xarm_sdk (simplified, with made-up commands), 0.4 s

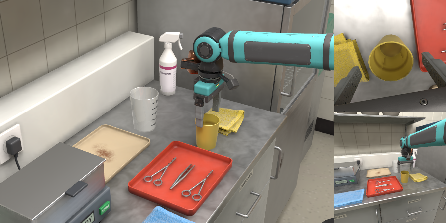R 501 8 105, 0 0 -100, 0 100 0, 100. Camera -27 1155 829, 44 -75 -49, -86 -51 1
arm.set_servo_cartesian([500.6, 8.5, 105.3, -179.9, -0.3, 180.0])
arm.set_gripper_position(773)

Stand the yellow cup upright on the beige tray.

arm.set_servo_cartesian([499.2, 10.4, 57.6, -179.9, -0.1, 180.0])
